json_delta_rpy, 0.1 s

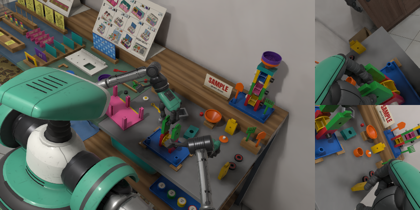R 440 -312 193, 10 -24 -97, 91 42 -1, 14, tips 15 26 124, 15 68 126, 6 43 74, -9 40 66, -21 39 59. L 534 -73 159, 0 -2 -100, 0 100 -2, 9, tips 15 -35 124, 23 -58 125, 6 -58 125, -10 -43 56, -22 -42 51. Base. Camera -253 -555 1079, 61 42 -67, 64 -76 10

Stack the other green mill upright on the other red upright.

{"left": {"position": {"x": -0.1, "y": 0.3, "z": -2.1}, "grip": 0.00}}
